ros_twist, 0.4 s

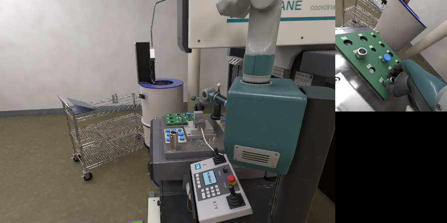R 392 -724 65, -1 0 -100, 68 -73 -1, 12, tips 14 34 124, 24 61 125, 6 62 125, -10 43 56, -22 41 51. Base. Camera 61 570 610, 38 -85 -36, -92 -40 -3

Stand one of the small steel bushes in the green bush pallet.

twist: {linear: {x: -0.008, y: 0.005, z: -0.009}, angular: {x: -0.04, y: 0.02, z: 0.00}}
gripper: {position: 0.000}
thumb: {thumb_x: 0.002, thumb_y: 0.000, thumb_z: -0.001}
index: {index_x: 0.000, index_y: 0.000, index_z: 0.000}
middle: {middle_x: 0.000, middle_y: -0.003, middle_z: -0.002}
ring: {ring_x: 0.000, ring_y: 0.000, ring_z: 0.000}
little: {little_x: 0.000, little_y: 0.000, little_z: 0.000}
cmd_vel: {linear: {x: 0.000, y: 0.000}, angular: {z: 0.000}}
